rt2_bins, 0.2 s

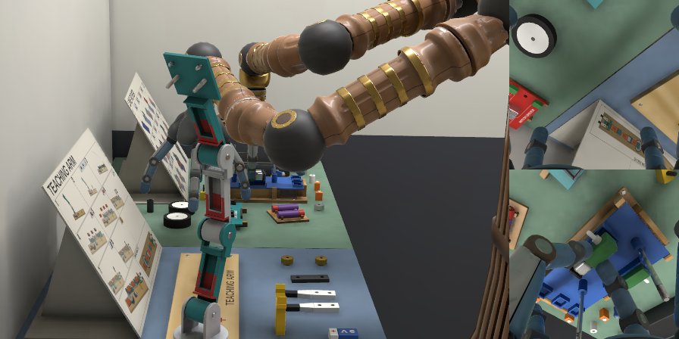R 552 -316 80, 1 1 -100, 4 -100 -1, 13, tips 0 -16 178, 123 0 174, 0 16 178, -124 0 174. L 667 -28 112, 5 2 -100, -100 -5 -5, 195, tips 0 110 179, 110 0 179, 0 -110 179, -110 0 179. Base. Camera 506 1751 652, 2 -96 -27, -100 -2 2

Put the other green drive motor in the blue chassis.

0 128 128 125 128 128 128 255 128 128 128 128 128 128 128 128 128 128 128 128 128 128 128 128 128 128 0 128 128 128 128 128 128 128 128 128 128 128 128 128 128 128
